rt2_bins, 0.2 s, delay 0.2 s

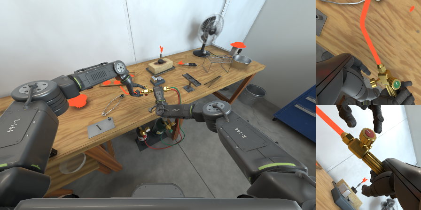R 705 16 873, 89 6 -45, 42 24 87, 0, tips 13 35 103, 17 36 54, 5 33 54, -8 30 50, -18 29 47. L 626 96 916, 21 -86 -47, 30 -40 86, 21, tips 13 -16 105, 13 -63 105, 5 -37 62, -8 -34 55, -18 -33 50. Base. Head 0 49. Camera 134 1 1356, 66 0 -75, 0 -100 0

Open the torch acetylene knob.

0 128 128 128 128 128 128 255 128 128 128 128 128 128 127 131 130 128 128 126 128 128 128 128 128 128 128 128 128 189 128 128 128 128 128 128 128 128 128 128 128 128 128 128 128 128 128 128 128 128
